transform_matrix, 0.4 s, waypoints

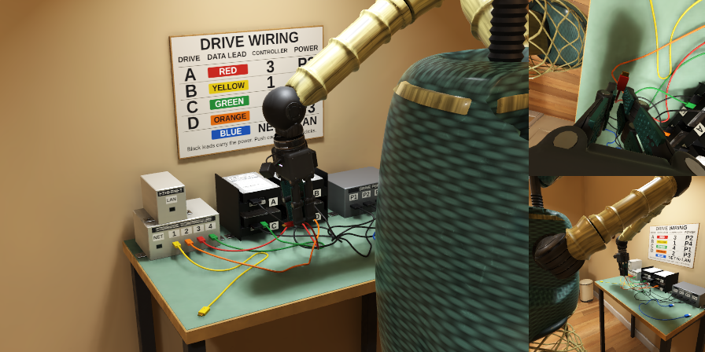R 544 -14 138, -2 -14 -99, 100 -9 -1, 13. Base. Camera -493 692 619, 82 -49 -30, -52 -85 -3
matrix: 0.087 0.996 -0.021 0.544 0.986 -0.089 -0.144 -0.014 -0.145 -0.008 -0.989 0.138; gripper: 0.013
base: 0.000 0.000 0.000

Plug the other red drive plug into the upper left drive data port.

matrix: 0.600 0.793 -0.101 0.596 0.784 -0.609 -0.124 -0.024 -0.160 -0.005 -0.987 0.143; gripper: 0.007
